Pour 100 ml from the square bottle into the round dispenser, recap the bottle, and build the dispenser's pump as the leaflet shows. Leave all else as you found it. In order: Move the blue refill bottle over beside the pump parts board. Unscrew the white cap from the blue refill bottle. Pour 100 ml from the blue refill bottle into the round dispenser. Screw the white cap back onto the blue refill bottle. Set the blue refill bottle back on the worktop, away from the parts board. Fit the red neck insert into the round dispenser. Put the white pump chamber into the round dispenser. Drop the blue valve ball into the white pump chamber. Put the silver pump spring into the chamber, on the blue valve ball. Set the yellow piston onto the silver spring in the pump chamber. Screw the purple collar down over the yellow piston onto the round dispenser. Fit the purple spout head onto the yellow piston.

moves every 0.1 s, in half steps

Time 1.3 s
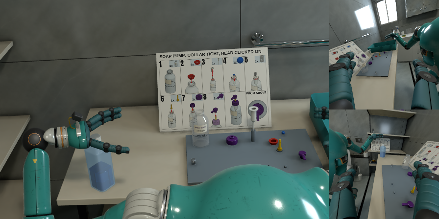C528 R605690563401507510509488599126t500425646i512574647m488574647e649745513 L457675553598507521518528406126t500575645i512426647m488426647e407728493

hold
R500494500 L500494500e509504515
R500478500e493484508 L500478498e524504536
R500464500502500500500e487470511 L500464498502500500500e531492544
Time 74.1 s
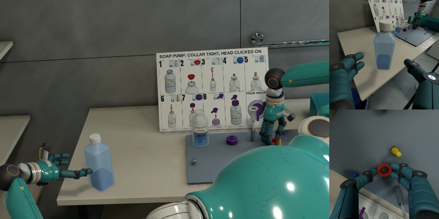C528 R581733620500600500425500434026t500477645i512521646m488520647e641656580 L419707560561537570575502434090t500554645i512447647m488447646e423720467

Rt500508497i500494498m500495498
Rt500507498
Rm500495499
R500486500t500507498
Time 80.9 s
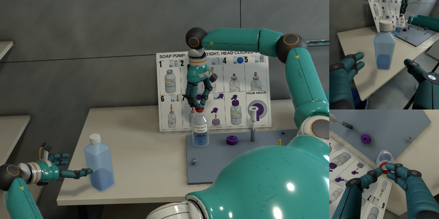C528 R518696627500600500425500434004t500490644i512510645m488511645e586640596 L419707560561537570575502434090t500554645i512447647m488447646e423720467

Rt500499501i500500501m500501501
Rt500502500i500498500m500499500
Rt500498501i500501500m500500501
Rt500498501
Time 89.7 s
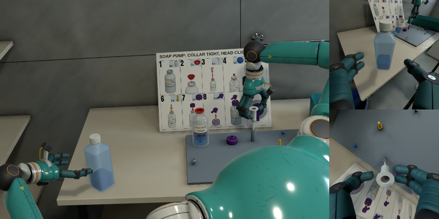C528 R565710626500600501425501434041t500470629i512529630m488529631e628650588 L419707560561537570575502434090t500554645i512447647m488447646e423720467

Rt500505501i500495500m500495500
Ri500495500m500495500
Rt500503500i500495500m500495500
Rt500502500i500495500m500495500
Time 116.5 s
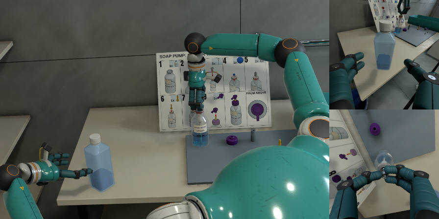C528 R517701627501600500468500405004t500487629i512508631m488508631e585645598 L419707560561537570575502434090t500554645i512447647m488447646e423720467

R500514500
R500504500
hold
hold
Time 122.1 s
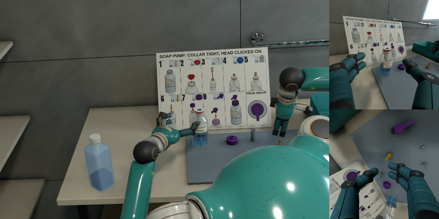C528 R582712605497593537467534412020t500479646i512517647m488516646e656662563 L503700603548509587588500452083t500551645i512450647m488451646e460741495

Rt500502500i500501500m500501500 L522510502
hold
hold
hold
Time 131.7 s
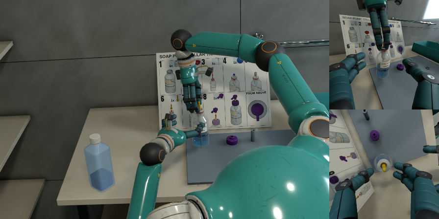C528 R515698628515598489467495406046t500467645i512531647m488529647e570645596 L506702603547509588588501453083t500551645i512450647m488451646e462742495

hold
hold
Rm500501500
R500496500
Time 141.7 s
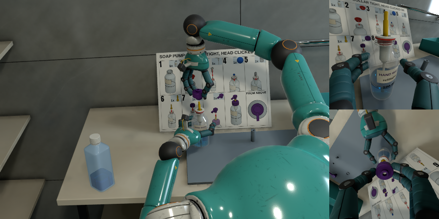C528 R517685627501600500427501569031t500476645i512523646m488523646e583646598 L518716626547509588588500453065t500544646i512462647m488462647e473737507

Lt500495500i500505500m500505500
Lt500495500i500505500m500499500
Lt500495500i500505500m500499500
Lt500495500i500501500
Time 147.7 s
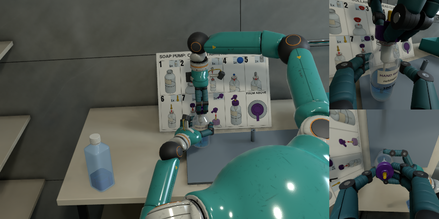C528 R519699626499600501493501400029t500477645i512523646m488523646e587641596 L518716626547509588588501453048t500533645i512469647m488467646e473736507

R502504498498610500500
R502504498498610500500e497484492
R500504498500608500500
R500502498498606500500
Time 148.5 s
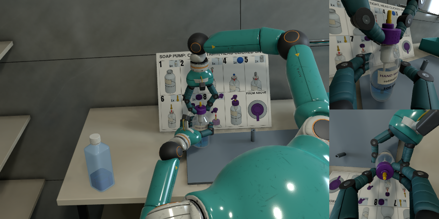C528 R519700626499600500400499491029t500477645i512523646m488523646e587637594 L518716626547509588588501453047t500533645i512470647m488468646e473737507

R502500498500502498500
hold
hold
R500500500500500500500
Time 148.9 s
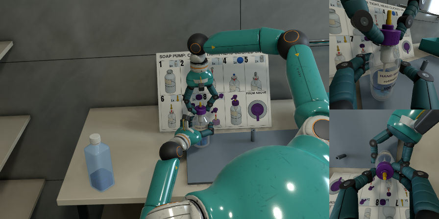C528 R519700626499600501400499495029t500477645i512523646m488523646e587637594 L519716626547509588588501453047t500533645i512470647m488468646e473737507

hold
hold
hold
R500500500500500500500
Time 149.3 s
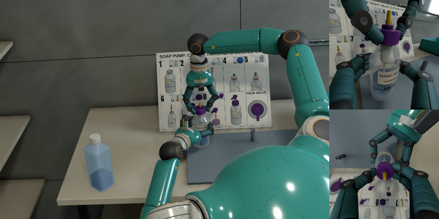C528 R518700626498600501400498496029t500477645i512523646m488523646e587637594 L518716626547509588588500453047t500533645i512470647m488468646e473737507

hold
hold
hold
Rt500528488m500476491
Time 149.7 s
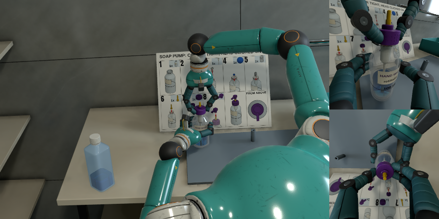C528 R518700626498600501400498496029t500477645i512523646m488523646e587637594 L518716626547509588588500453047t500533645i512470647m488468646e473737507

Rt500514496i500488497m500488497
Rt500499500i500500501m500500501
Rt500499500i500502500m500502500
Rt500498500i500503500m500502500
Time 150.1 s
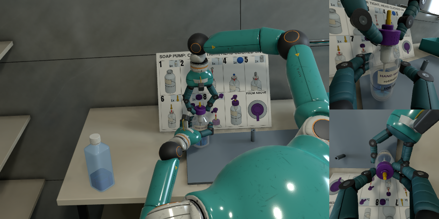C528 R518700626498600501400498496032t500475645i512524647m488524647e587637594 L518716626547509588588501453047t500533645i512470647m488468646e473737507

Rt500497499i500503499m500503499
Rt500494500i500505500m500506500
Ri500506500m500506500
Rt500496501i500504500m500505500
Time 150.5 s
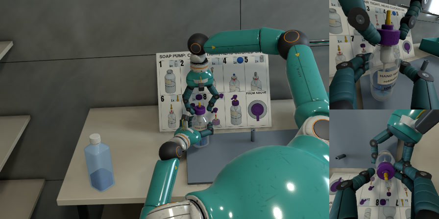C528 R518700626498600501400498496043t500470645i512530646m488530647e587637594 L518717626547509588588500453047t500533645i512469647m488467646e473737507

Ri500502500m500502500
hold
R500498500500484498500m500499500
R502498498500460498500
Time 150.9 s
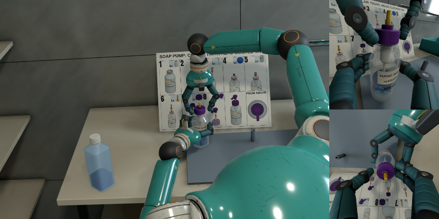C528 R518700626499600501400499494047t500468646i512532646m488532647e586637594 L518717626547509588588500453047t500533645i512469647m488467646e473737507

R502500498500434500500
R502500500500410500500
R502500502500396500500
R500500502500392500500e502508504
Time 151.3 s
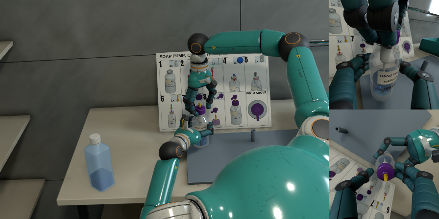C528 R519700626499600500425499434047t500468646i512532646m488531647e588640595 L518717626547509588588500453047t500533645i512469647m488467646e473737507

R500500500500392498500
R498498500500392498500
R500500500500392500500
R500500502502390500500
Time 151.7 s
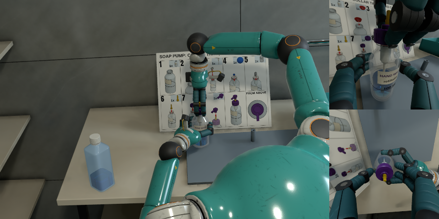C528 R519700626499600500496500400047t500468646i512532646m488531647e588642596 L518717626547509588588500453047t500533645i512469647m488467646e473736507

R500500500502390500500
R500500500500392500500e502506502
R500500500500392500500
R498498500500392500500
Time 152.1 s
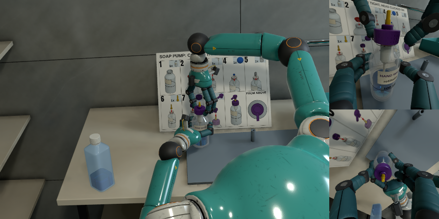C528 R519700626499600500571501430047t500468646i512532646m488531647e588644597 L518717626547509588588500453047t500533645i512469647m488467646e473737507

R500500502500392500500
R500502502502392500500
R498500500502392500500e500504502
R498500500500392498500
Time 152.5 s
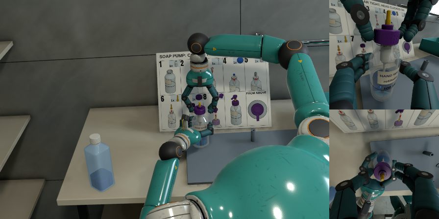C528 R519700626499600500600501504047t500468646i512532646m488531647e588647598 L518717627547509588588500453047t500533645i512469647m488467646e473736507

R498498500500392498500
R500500498500390500500
R500500498500390500500e502508502
R500500500502392500500
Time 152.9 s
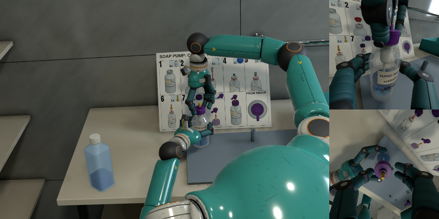C528 R519700626499600500565500576047t500468646i512532646m488531647e588649599 L518717626547509588588500453047t500533645i512469647m488467646e473737507

R500500500502392500500
R500500500500392500500e500504502
R500500500500392498500
R500500498500392498500 Lt500477494i500521494
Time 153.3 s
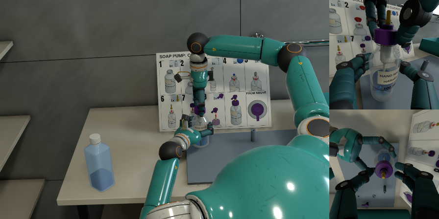C528 R518700626499600500489500599047t500468646i512532646m488531647e588650599 L518716626547509588588500453047t500533645i512469647m488467646e473736507

R500502498500392500500
R500500498500392500500
R500498500500418500500e498498500
R500500500500458500500
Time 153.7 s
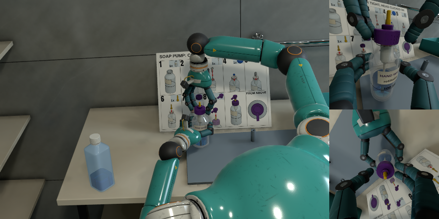C528 R519700626499600500425500566047t500468646i512532646m488531647e588652600 L518717627547509588588500453047t500533645i512469647m488468646e473736507

R500500500500486500500
hold
hold
Rt500501500i500499500m500499500
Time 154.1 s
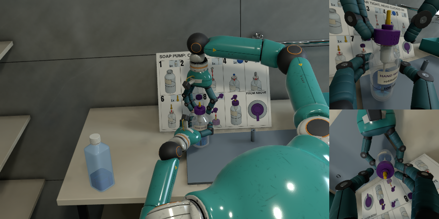C528 R519700626499600500421500561047t500468646i512532646m488531647e588651600 L518716626547509588588500453047t500533645i512470647m488468646e473736507

Rt500505500i500495500m500495500
hold
Rt500505500i500495500m500495500
Rt500505500i500495500m500495500
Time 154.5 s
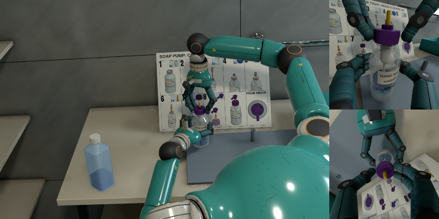C528 R519700626499600500421500561038t500473646i512528647m488527647e588651600 L518716626547509588588500453047t500533645i512470647m488468646e473736507

Rt500505500i500495500m500495500
Rt500505500i500501500m500495500
Rt500507498i500495499m500495499
Rt500519492i500485495m500486495
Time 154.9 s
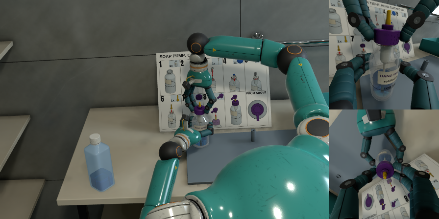C528 R519700626499600500421500561033t500476646i512527647m488525647e588651600 L518716626547509588588500453047t500533645i512470647m488468646e473737507

Rt500527487i500477492m500479492
Rt500521491i500482494m500483494
Rt500521491i500481494m500482494
hold
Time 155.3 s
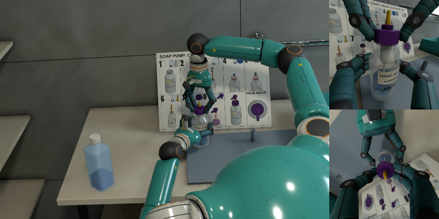C528 R519700626499600500421499561030t500477645i512525646m488524646e588651600 L518717626547509588588500453047t500533645i512470647m488468646e473737507

hold
R500498500500522500500
R500498500500550500500
R500498500500578500500
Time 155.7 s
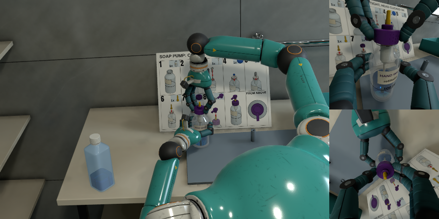C528 R519700626499600500433500575030t500477645i512525646m488524646e588651600 L518716626547509588588500453047t500533645i512470647m488468646e473736507

R500498500500598500500
R500500500500606500500t500523491i500480494m500481494
R500500500500608500500t500523490e500490496
R500500502500608500500t500524490i500479493m500480493
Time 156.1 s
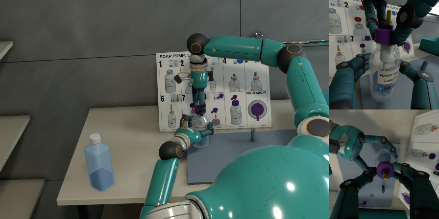C528 R518700626499600500504500600030t500477645i512525646m488524646e588650599 L518717627547509588588500453047t500533645i512470647m488468646e473737507

R500500502500608502500
R502500502500610502500t500526488i500478492m500478492e502486496
R502500502500610500500t500529486i500475491m500476491
R502500502500610500500t500530486
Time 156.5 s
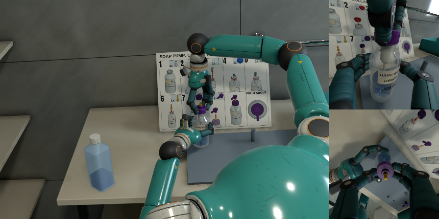C528 R518700626499600500576501565029t500477645i512525646m488523646e588648599 L518716627547509588588501452048t500533645i512470647m488468646e473736507

R502500502500608500500m500475490
R504500502500608498500
R504500500500610498500e496488496
R504500500500610500500
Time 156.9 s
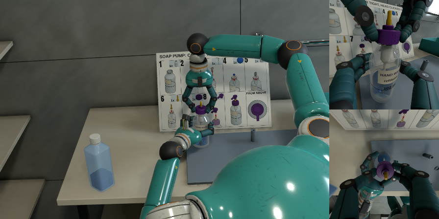C528 R518700626499600500599501489029t500477645i512525646m488523646e588646598 L519716627547509588588501452047t500533645i512470647m488468646e473737507

R504500500500608500500
R504500500498608500500
R504500498498610500500e496486496
R504500498498610498500
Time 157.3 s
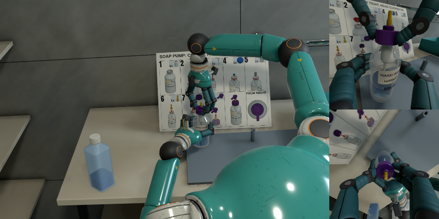C528 R518700626498600500560501420029t500477645i512524646m488523646e588644597 L519716626547509588588501452047t500534645i512470647m488468646e473737507

R502500498498608498500
R502502498500608500500
R502502496500608500500e499484494
R504500496498608500500
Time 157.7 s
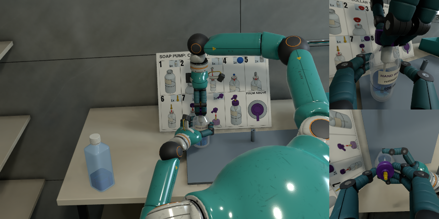C528 R519700626499600501482500402029t500477645i512524646m488523646e588642596 L519716626547509588588501452047t500534645i512470646m488468646e473737507

R502500496498610500500
R502502498498610500500
R500502498498608500500
R500500498498608500500e495482492
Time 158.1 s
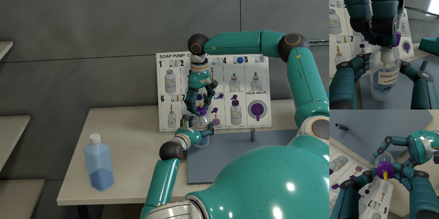C528 R519701626499600500416499446029t500478645i512525646m488523646e587640595 L518716626547509588588501452047t500534645i512470646m488468646e473737507

R500500498500602498500
R500500498500566498500
R502500498500528500500
hold
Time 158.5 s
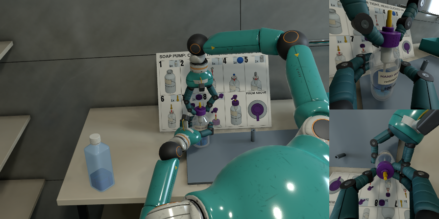C528 R518701626499600500400499494029t500478645i512525646m488523646e587637594 L518716626547509588588501453047t500534645i512470646m488468646e473737507

hold
hold
Rt500516494i500487496m500487496
Rt500501500i500499500m500499500
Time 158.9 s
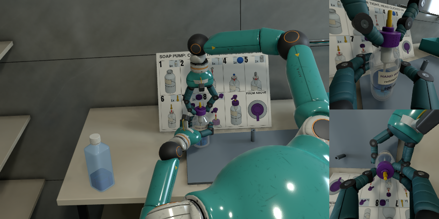C528 R519701626499600501400499495030t500477645i512525646m488523646e587637594 L518716626547509588588501453047t500534645i512470646m488468646e473737507

Rt500499500i500501500m500501500
Rt500497500i500502500m500502500
Rt500497500i500503500m500503500
Rt500493500i500505500m500505500
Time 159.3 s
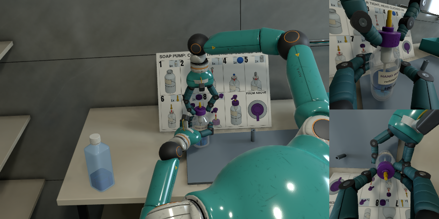C528 R519700626499600500400499495036t500474645i512528647m488527647e587637594 L518716626547509588588501453047t500534645i512470646m488468646e473737507

Ri500506500m500505500
Rt500495500i500503500m500505500
Ri500501500m500502500
Ri500499500
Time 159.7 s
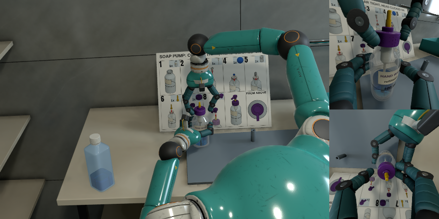C528 R519701626499600500400499495047t500468645i512533647m488532647e587637594 L518716627547509588588500453047t500534645i512470646m488468646e473737507

R498500500500488500500m500499500
R500500500500466500500
R500500500500438500500
R500500500500412500500
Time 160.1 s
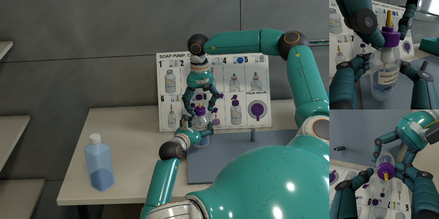C528 R519701626499600500405499469047t500468645i512532647m488532647e587638595 L518716627547509588588500453047t500534645i512470646m488468646e473737507

R500500502500398500500
R502500502500392500500
R500500500500390500500e502506502
R500500500502392500500
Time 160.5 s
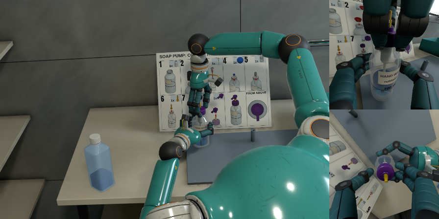C528 R519701626499600500456499410047t500468645i512532647m488532647e588641596 L518717627547509588588500453047t500534645i512470646m488468646e473737507

R498498500502392500500
R500500502500392498500
R500500502500392498500
R498500500500390500500e502508502
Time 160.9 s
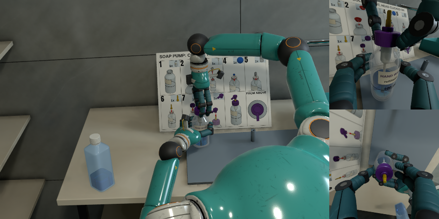C528 R519701626500600500535500406047t500468645i512532647m488532647e588644597 L518716627547509588588500453047t500534645i512470646m488468646e473737507

R498500500500390500500
R500500500502392500500
R500500500502396500500
R500500500500404500500
